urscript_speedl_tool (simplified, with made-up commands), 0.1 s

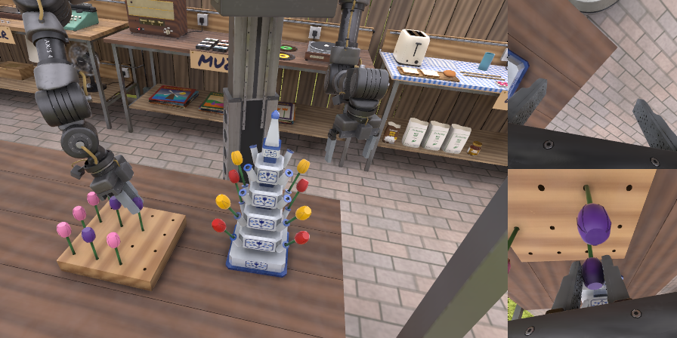R -264 562 588, 44 90 -2, -4 4 100, 25. L 295 469 731, 0 100 0, 96 0 28, 110. Camera 691, 4 59 81, 100 -7 0

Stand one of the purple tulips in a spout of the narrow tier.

right: speedl(in_tool([-0.077, 0.000, -0.168, 0.00, 0.00, 0.00]), a=5)
right: rq_move(208)
left: speedl(in_tool([0.000, 0.000, 0.000, 0.00, 0.00, 0.00]), a=5)
left: rq_move(0)
